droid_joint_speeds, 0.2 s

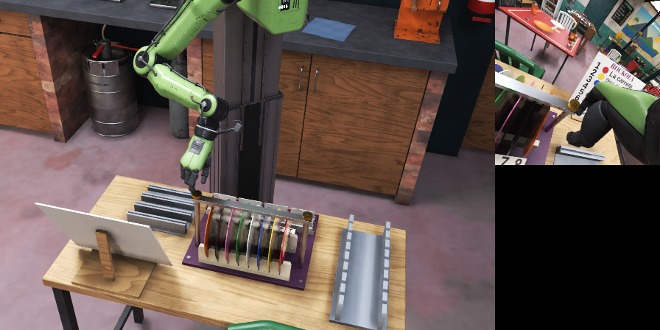R joints -23 40 120 -82 78, 334 -397 998, -1 -1 -100, 55 -84 0, 22, tips 15 21 124, 14 72 125, 7 44 74, -10 40 66. Torso joints 924. Base. Camera 1401 -864 1956, -69 40 -60, 48 88 4

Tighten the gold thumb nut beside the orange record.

[0.07, -0.05, -0.06, -0.12, -0.03, 0.82, 0.000, 0.000, 0.000, 0.000, 0.000, 0.000, 0.000, 0.000, 0.000, 0.000, 0.000, 0.000, 0.000, 0.000, 0.000, 0.00]
